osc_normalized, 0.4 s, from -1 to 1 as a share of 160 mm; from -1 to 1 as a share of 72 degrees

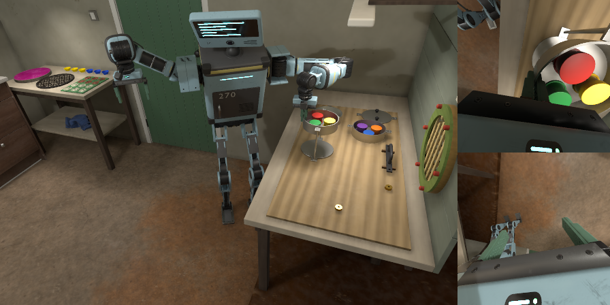R 379 -484 428, 0 0 -100, 0 -100 0, 110. L 344 307 188, 0 1 -100, 48 88 1, 3. Base. Camera 1635 -206 973, -81 7 -58, 14 99 -7

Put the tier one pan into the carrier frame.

[0.000, 0.000, 0.000, 0.000, 0.000, 0.000, -1.00, -0.001, -0.001, -0.068, 0.000, 0.000, 0.000, 1.00, 0.000, 0.000, 0.000]
